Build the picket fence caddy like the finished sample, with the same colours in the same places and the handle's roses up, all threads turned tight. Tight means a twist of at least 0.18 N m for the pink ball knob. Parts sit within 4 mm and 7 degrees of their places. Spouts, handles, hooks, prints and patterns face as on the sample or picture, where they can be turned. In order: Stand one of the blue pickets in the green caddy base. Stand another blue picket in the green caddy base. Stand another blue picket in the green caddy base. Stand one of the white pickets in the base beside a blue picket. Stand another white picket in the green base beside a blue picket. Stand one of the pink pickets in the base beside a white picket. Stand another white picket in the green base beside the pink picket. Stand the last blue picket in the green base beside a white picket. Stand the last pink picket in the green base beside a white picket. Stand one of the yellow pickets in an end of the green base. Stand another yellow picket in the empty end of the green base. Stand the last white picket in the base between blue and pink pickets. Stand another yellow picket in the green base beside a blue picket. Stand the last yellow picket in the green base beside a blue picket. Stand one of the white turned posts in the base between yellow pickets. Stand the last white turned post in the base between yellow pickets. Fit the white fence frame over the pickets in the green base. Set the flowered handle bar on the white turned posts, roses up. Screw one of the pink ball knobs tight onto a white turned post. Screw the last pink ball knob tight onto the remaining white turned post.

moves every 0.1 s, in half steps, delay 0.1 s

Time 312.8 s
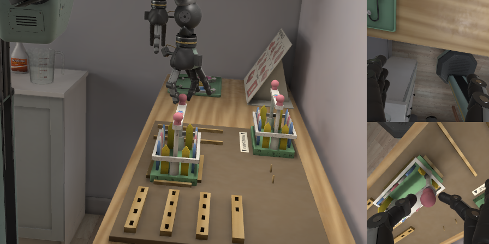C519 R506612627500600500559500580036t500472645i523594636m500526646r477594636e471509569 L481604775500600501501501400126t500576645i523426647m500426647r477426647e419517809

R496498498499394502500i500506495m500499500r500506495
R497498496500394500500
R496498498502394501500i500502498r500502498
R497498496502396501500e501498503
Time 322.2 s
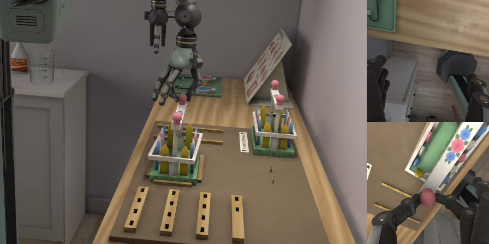C519 R505612627499600499413499450018t500482644i523578645m500517646r477578645e472513568 L481604776500600501501501400126t500576645i523426647m500426647r477426647e419517809

hold
hold
hold
hold
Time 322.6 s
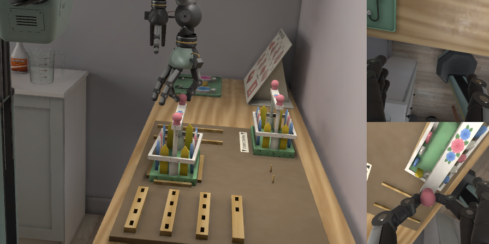C519 R505612627499600499413499450018t500482644i523578645m500517646r477578645e472513568 L481604776500600501501501400126t500576645i523426647m500426647r477426647e419517809

hold
hold
hold
hold
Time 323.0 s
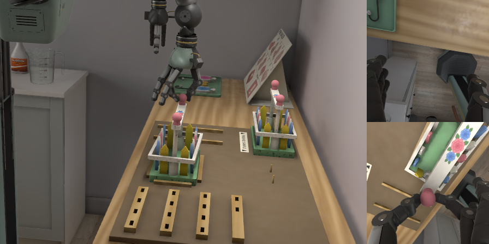C519 R505612627499600499413499450018t500482644i523578645m500517646r477578645e472513568 L481604776500600501501501400126t500576645i523426647m500426647r477426647e419517809

hold
hold
hold
hold
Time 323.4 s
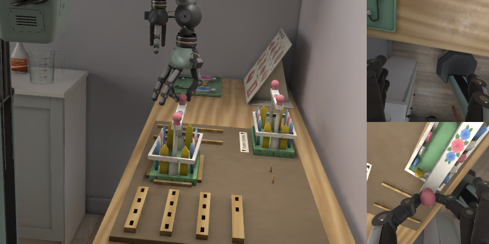C519 R505612627499600499413499450018t500482644i523578645m500517646r477578645e472513568 L481604776500600501501501400126t500576645i523426647m500426647r477426647e419517809

hold
hold
hold
hold
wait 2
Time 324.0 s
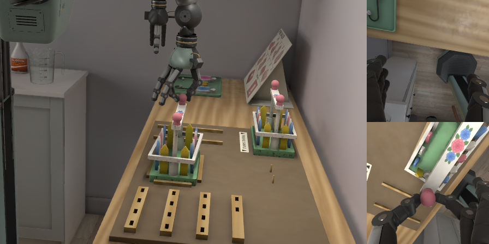C519 R505612627499600499413499450018t500482644i523578645m500517646r477578645e472513568 L481604776500600501501501400126t500576645i523426647m500426647r477426647e419517809

hold
hold
hold
hold
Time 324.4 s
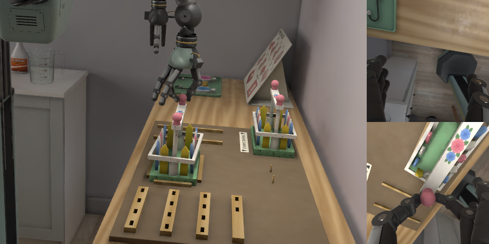C519 R505612627499600499413499450018t500482644i523578645m500517646r477578645e472513568 L481604776500600501501501400126t500576645i523426647m500426647r477426647e419517809

hold
Rt500530484m500456470
hold
hold
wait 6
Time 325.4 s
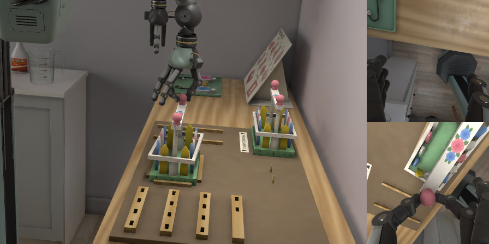C519 R505612627499600499413499450018t500482644i523578645m500517646r477578645e472513568 L481604776500600501501501400126t500576645i523426647m500426647r477426647e419517809

hold
hold
hold
hold
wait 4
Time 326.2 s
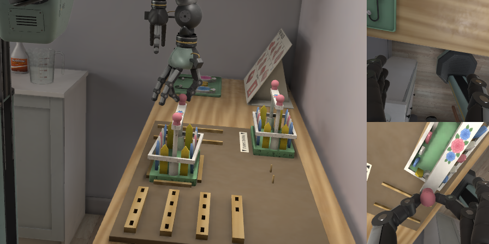C519 R505612627499600499413499450018t500482644i523578645m500517646r477578645e472513568 L481604776500600501501501400126t500576645i523426647m500426647r477426647e419517809

hold
hold
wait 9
R497498496501506498500
R497498496501512498500
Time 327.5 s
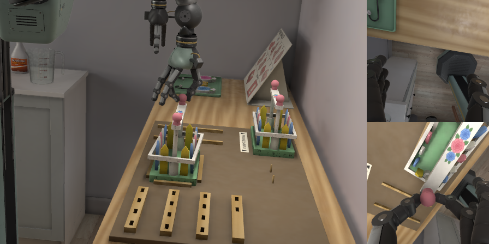C519 R505612627499600499413499450018t500482644i523578645m500517646r477578645e472513568 L481604776500600501501501400126t500576645i523426647m500426647r477426647e419517809

R496498498500516500500
R496498498500518500500
R496498498500518500500
R497498496500518500500
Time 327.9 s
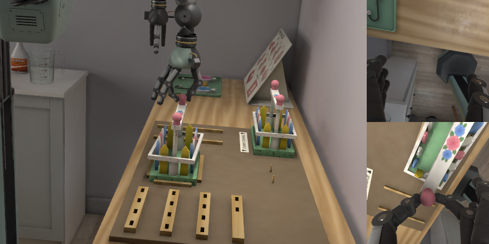C519 R505612627499600499408499460018t500482644i523578645m500517646r477578645e472513568 L481604776500600501501501400126t500576645i523426647m500426647r477426647e419517809

R497498496500518500500
R496498498500518500500
R496498498501518498500e500494504
R497498496501518498500
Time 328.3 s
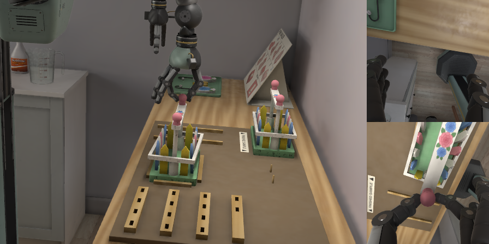C519 R506612627499600499404499472018t500482644i523578645m500517646r477578645e472514567 L481604776500600501501501400126t500576645i523426647m500426647r477426647e419517809

R497498496500518500500e501488507
R496498498500516500500
R496498498500514500500
R497498496500512500500e501496503
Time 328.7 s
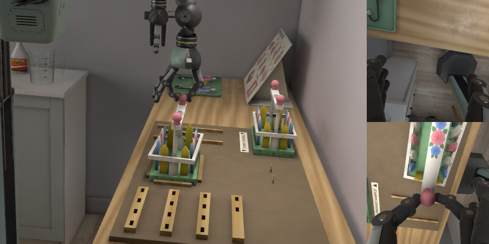C519 R505612627499600499401499484018t500482644i523578645m500517646r477578645e472512568 L481604776500600501501501400126t500576645i523426647m500426647r477426647e419517809

R497498496501508498500
hold
hold
hold
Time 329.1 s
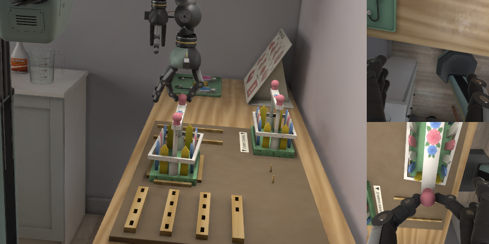C519 R505612627499600500400499490018t500482644i523578645m500517646r477578645e472511568 L481604776500600501501501400126t500576645i523426647m500426647r477426647e419517809

hold
hold
R497498496500506500500
R497498496500512500500
R496498498500518500500
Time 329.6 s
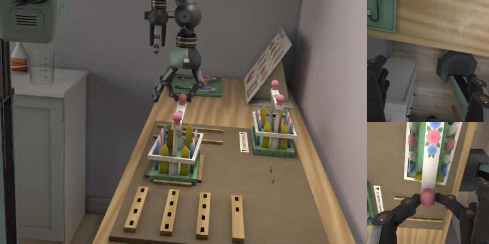C519 R506612627499600500400499491018t500482644i523578645m500517646r477578645e472511568 L481604776500600501501501400126t500576645i523426647m500426647r477426647e419517809

R496498498498522499500
R497498496498524499500
R497498496500524500500
R497498496501524498500
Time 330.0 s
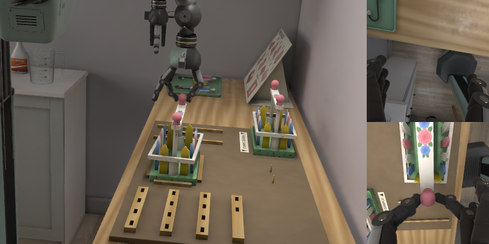C519 R506612627499600499400499506018t500482644i523578645m500517646r477578645e472512568 L481604776500600501501501400126t500576645i523426647m500426647r477426647e419517809

R497498496501524498500
R495498497500524500500
R496498498500524500500
R496498498500524500500
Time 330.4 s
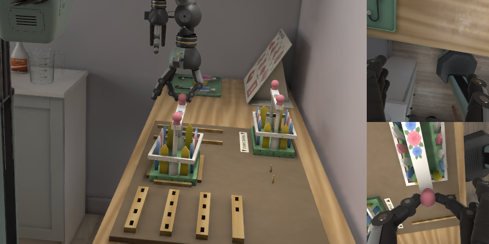C519 R505612627499600499403499523018t500482644i523578645m500517646r477578645e472513568 L481604775500600501501501400126t500576645i523426647m500426647r477426647e419517809

R497498496500524500500e501498503
R497498496500524500500e499488506
R496498498500498500500e502502501
hold
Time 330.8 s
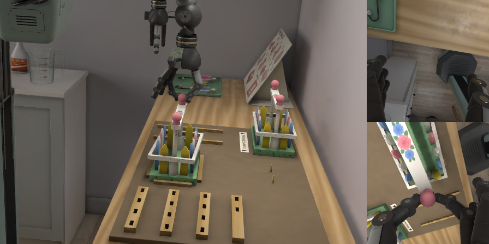C519 R505612627499600499408499539018t500482644i523578645m500517645r477578645e472513568 L481604775500600501501501400126t500576645i523426647m500426647r477426647e419517809

hold
hold
hold
R498498499501506498500
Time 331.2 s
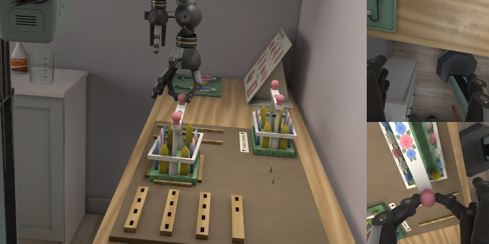C519 R505612627498600499406499534017t500482644i523578645m500517645r477578645e472514568 L481604775500600501501501400126t500576645i523426647m500426647r477426647e419517809

R498498499501510498500e501490507
R496498498500512500500
R496498498500512500500e501490510
R496498498500510500500
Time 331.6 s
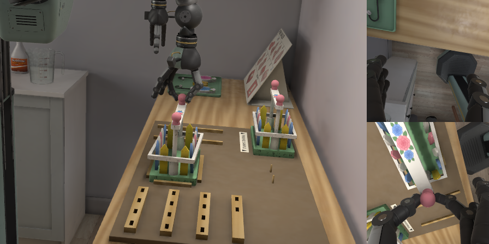C519 R505612627498600500408499540017t500482644i523578645m500517645r477578645e472512568 L481604775500600501501501400126t500576645i523426647m500426647r477426647e419517809

R496498498499510497500
R496498498500498500500t500530485m500456469
hold
hold
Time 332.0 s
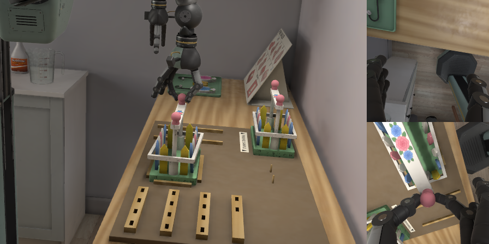C519 R505612627498600499408498540017t500482644i523578645m500517645r477578645e472511569 L481604775500600501501501400126t500576645i523426647m500426647r477426647e419517809

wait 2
Rt500520492m500468483
Rt500505498m500492497
R498496499t500499500m500500501
Rm500501500
hold
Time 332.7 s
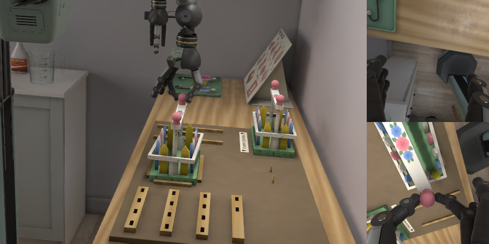C519 R505611627498600499408498540022t500479645i523578645m500518646r477578645e472511569 L481604775500600501501501400126t500576645i523426647m500426647r477426647e419517809

R496496498t500500499m500500499
R496486498t500498499m500503499
R496470498t500493499i500510495m500508500r500510495
R496442498t500488500i500514492m500512501r500514492e486460501
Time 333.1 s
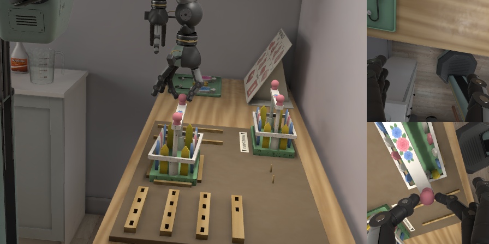C519 R505610627498600499409498540025t500477644i523578645m500520646r477578645e472511569 L481604775500600501501501400126t500576645i523426647m500426647r477426647e419517809

R491418500t500487500i500514492m500513501r500514492e475436504
R470412504t500488501i500513491m500513501r500513491e470434501
R445424509500500500500t500488500i500511491m500512500r500511491e463434498
R424450513t500490500i500509493m500510500r500509493e467452493
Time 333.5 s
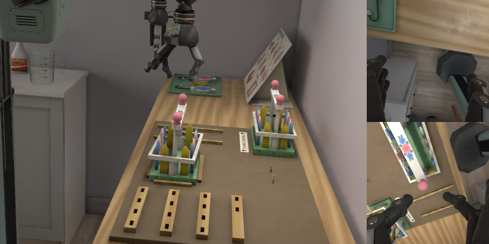C519 R501594628499600499409499540053t500464645i523595635m500534647r477595635e467500568 L481604776500600501501501400126t500576645i523426647m500426647r477426647e419517809

R409476516e476476489
R404492518e484490487
R412498515m500502500e490494492
R435500510e496496495
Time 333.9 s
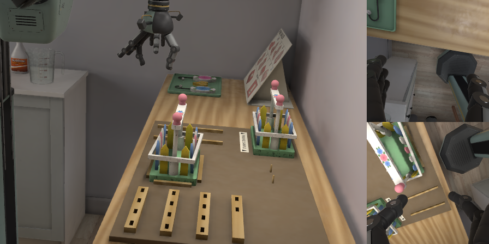C519 R482589632499600499409499541068t500456645i523602629m500542647r477603629e460492566 L481604775500600501501501400126t500576645i523426647m500426647r477426647e419517809

R459500505e498498499
R481500501
hold
hold
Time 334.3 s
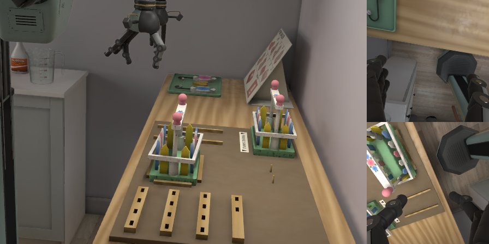C519 R475589633499600499409499541069t500456645i523602629m500543647r477602629e460491565 L481604776500600501501501400126t500576645i523426647m500426647r477426647e419517809

hold
Rt500490501m500510501
Rt500470497i500500499m500526498r500500499
Rt500454489m500545490
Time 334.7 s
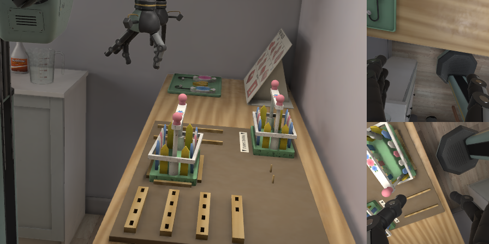C519 R475589633498600499409499541078t500452645i523602629m500548647r477602629e460491565 L481604775500600501501501400126t500576645i523426647m500426647r477426647e419517809

Rt500453482m500545485
Rt500466482m500531485
Rt500480487m500519488
Rt500489492
